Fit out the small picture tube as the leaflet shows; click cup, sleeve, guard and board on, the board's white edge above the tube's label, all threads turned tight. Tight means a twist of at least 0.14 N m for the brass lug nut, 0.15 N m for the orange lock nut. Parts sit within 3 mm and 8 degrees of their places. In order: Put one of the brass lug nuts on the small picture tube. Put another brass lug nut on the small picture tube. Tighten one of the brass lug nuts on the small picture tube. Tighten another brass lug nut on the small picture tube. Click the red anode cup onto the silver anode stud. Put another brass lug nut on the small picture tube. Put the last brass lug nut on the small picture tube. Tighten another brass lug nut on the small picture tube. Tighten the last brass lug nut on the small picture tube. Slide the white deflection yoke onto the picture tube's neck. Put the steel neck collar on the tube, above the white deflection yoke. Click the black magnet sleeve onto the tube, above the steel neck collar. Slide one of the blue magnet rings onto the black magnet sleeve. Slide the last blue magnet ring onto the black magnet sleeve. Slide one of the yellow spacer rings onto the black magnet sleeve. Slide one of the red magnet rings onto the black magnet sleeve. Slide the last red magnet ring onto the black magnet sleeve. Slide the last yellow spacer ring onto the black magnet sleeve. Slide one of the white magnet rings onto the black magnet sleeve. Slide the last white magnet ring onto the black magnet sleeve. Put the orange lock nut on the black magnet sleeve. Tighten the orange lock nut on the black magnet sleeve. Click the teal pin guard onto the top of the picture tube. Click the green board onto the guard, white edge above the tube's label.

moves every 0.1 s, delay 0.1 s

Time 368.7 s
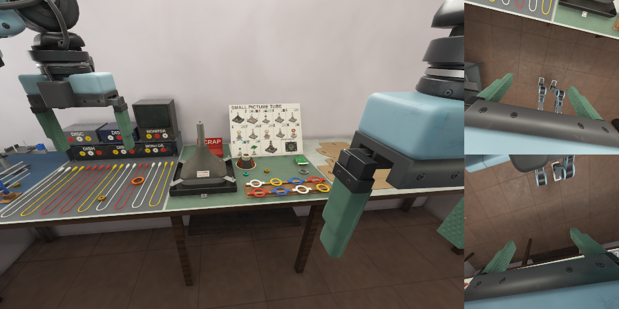C528 R534539275500600500400500494110e608510270 L435539324499600500600501506110e393507263 E496528

hold
R500497500e497507509 L500497500e499504504
R500490500e490515521 L500489499e497509509
R500482500501500500500e485515526 L500481500501500500500e498506511
R500476500e487502517 L499475500e501499510
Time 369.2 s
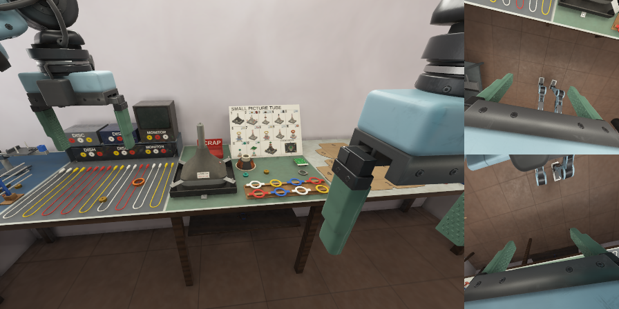C528 R534538275500600500400500494110e606515275 L435538325500600500600500506110e393511265 E496528

R500473499e493485504 L500472499e505493508
R501474499e498478497 L500474499e506487504
R500479500e500480497 L500479500e504483500
R500484501e501482497 L500485501e502482499
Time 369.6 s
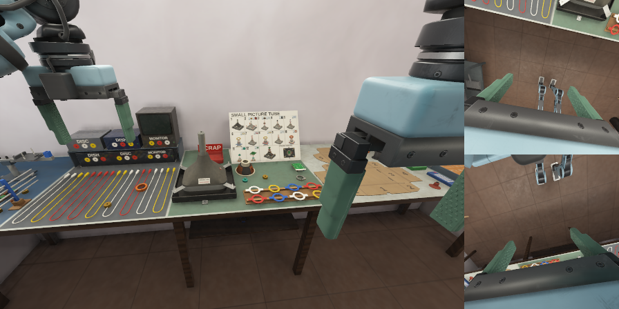C528 R534537278500600501400500494110e602521282 L435536328500600501600500506110e394518271 E496528

R500490502499500500500e503486497 L500492502499500500500e500486499
R500498501 L500500501
hold
hold
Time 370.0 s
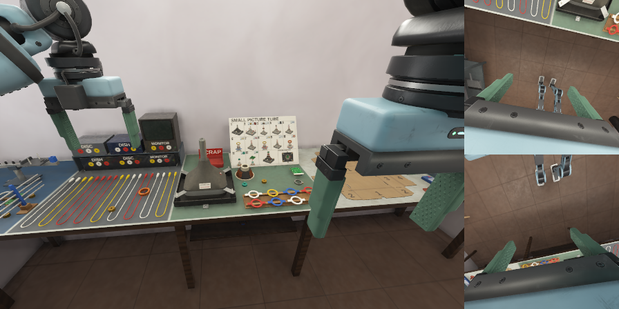C528 R534541281500600500400500494110e603523283 L435542331499600500600501506110e394520274 E496528

R500498500
L500498500
E501505
E505524
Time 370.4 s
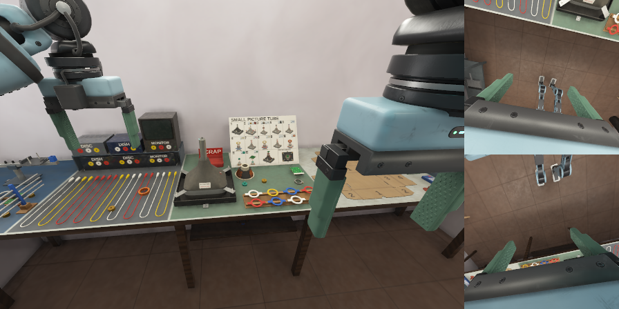C528 R534541281500600500400500494110e603523283 L435541331500600500600500506110e394520274 E496528

E511548
E514563
E513556
hold
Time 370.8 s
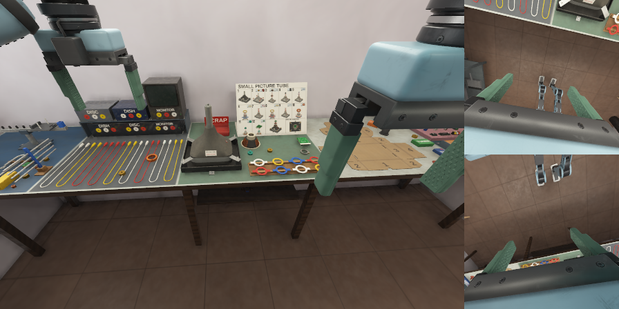C539 R537536281500600500400500499110e605518280 L439536335499600500600501501110e396515280 E498539

hold
hold
hold
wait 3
R516510502500510500460e521498483 L505517501500495500460e497499497
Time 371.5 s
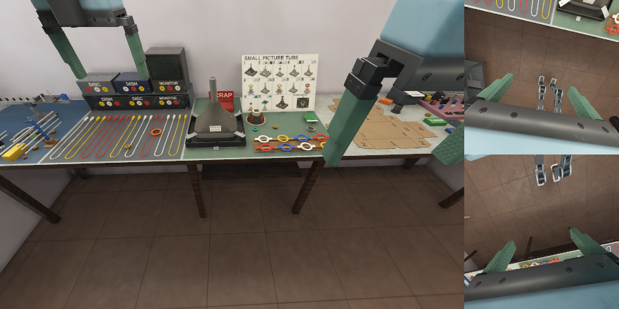C544 R538534281500600500400500501110e606516279 L441534337499600500600501499110e397513282 E500544

R533521504500521500460e541497464 L511536503500490500460e495500496
R546527504500528500460e548502454 L515548503500486500460e495508500
R551530505500532500460e545514455 L517552503500485500460e497516505
R552532506500533500468e540526459 L516556504500484499468e499521508
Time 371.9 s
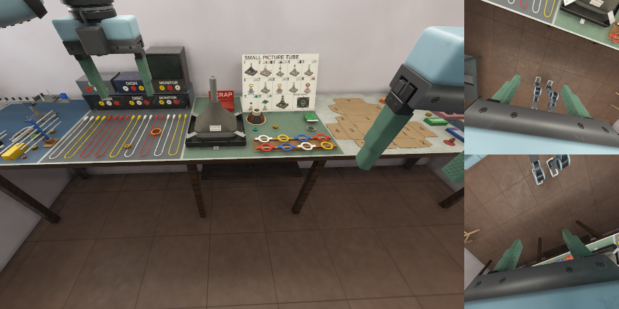C544 R550541282500600500404500527074e620515266 L445546337499600500599501513074e396514282 E500544

R552533506500534500500e535530459 L516557505500484499500
R553533505500534500500 L516557504500484500500
R553533505500534499500 L516556504500484500500
R553533506500534499500 L517556504500484500500
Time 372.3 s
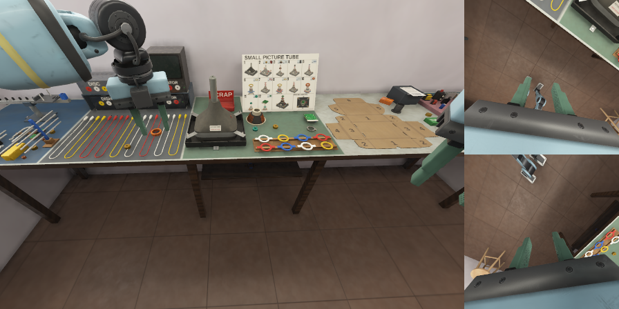C544 R573555284499600500430499571042e636528247 L452571339499600500593501536042e397523285 E500544

R553532506500533500500 L516556504500484500500
R553533506500533500500 L516556504500485499500
R553533506500534499500 L514553504501485499500
R553532506500534499500 L512543504501488500500
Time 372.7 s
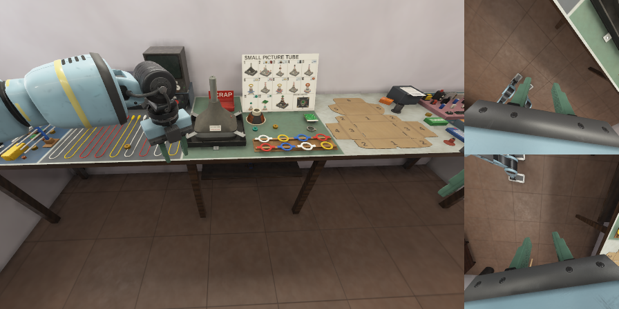C544 R597570287499600500474500597042e643539229 L460596341500600499582501558042e401535290 E500544

R553532507500534499500 L509531503500491500500
R553532507501534499500 L505516501
R552532507501533500500
R550531506500532500500
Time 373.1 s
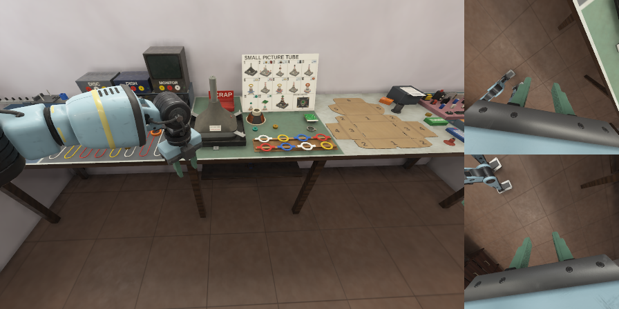C544 R620585289500600499526501597042e644543217 L464611342500600500573500568042e405542292 E500544

R547529507500530499500 L500500500500500500500
R541525507501526499500
R533520506501521500500
R518511504501512500500
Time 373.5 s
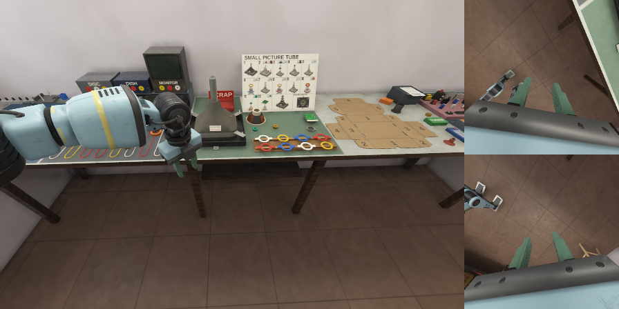C544 R641598291500600499566501576042e644544214 L464611342500600500573500568042e405542292 E500544

hold
hold
R499499501
R500500501
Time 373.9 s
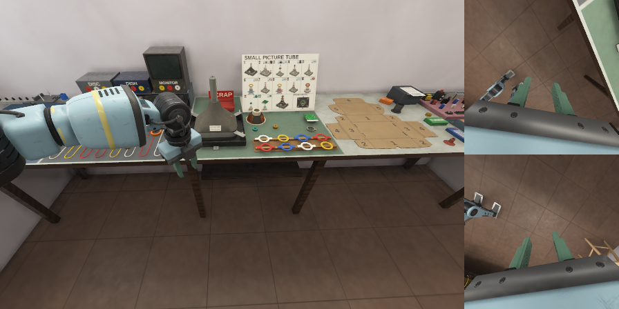C544 R646601292499600500573500568042e644544215 L464611342500600500573500568042e405542292 E500544

hold
hold
R500500501
hold
hold
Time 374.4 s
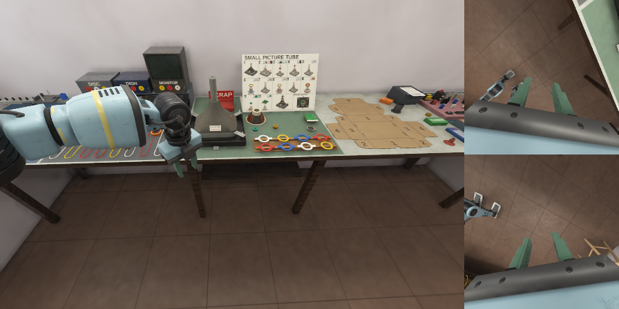C544 R646601293500600500573500568042e644544215 L464611342500600500573500568042e405542292 E500544

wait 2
B501498501
B503495501
B504493502
B505491503
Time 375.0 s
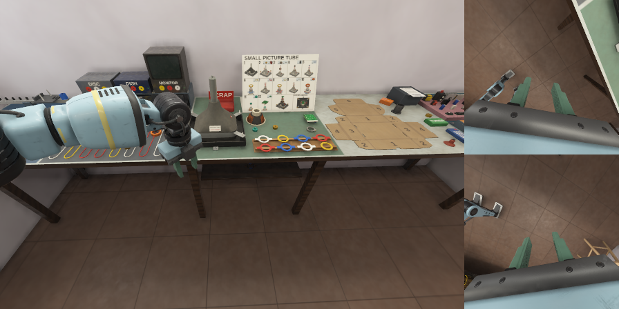C544 R646601293500600500573500568042e644544215 L464610342500600500573500568042e405542292 E500544

B507489504
B508487504
R500500501 B509485505
B511482506
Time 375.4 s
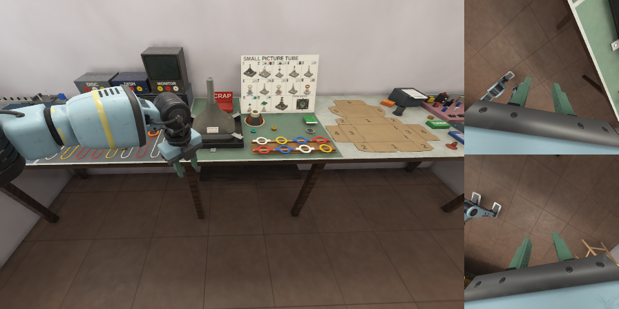C544 R646601293500600500573500568042e644544214 L464611342500600500573500568042e405542292 E500544

B512480507
B513478507
B514477507
B515475508
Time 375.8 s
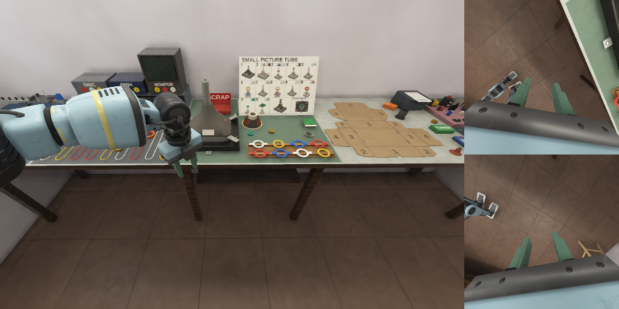C544 R646600293500600500573500568042e643544214 L464611342500600500573500568042e404542292 E500544

B516473509
B517471509
B518470510
B519469511
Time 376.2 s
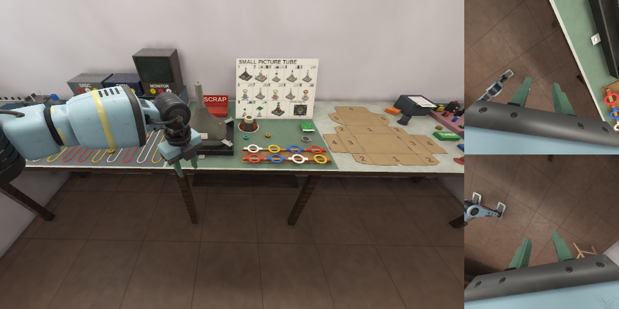C544 R646600293500600500573500568042e643544214 L464610342500600500573500568042e404542292 E500544

B520467511
B521466511
B521465511
B522464512
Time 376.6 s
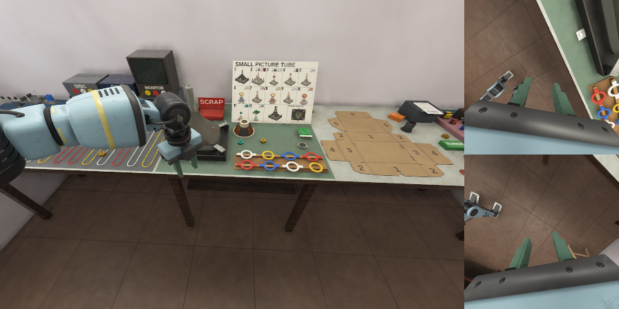C544 R646601293500600500573500568042e642544213 L464610342500600500573500568042e403542292 E500544

B523463512
B523462512
B523461512
B523461513
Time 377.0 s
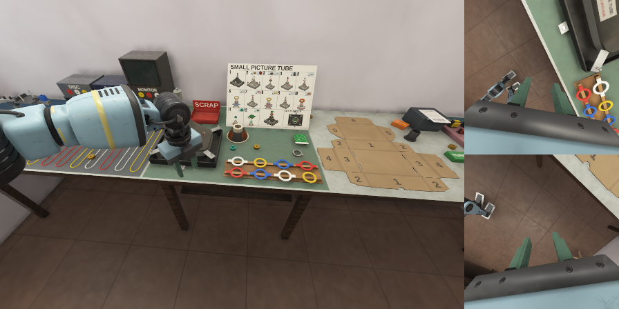C544 R646600293500600500573500568042e642544213 L464611342500600500573500568042e403542291 E500544

B524461513
B524460513
B524460513
B524460513
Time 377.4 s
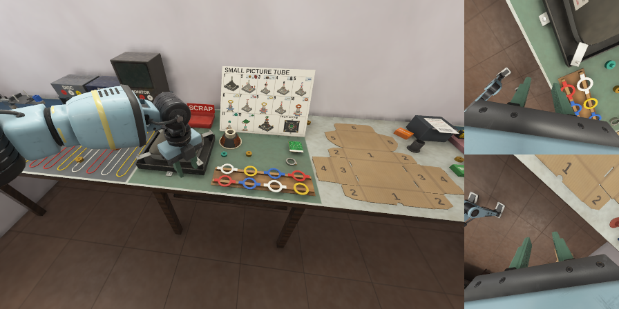C544 R646600293500600500573500568042e642544213 L464611342500600500573500568042e403542291 E500544

B524460513
B524461513
B524461513
B523462513
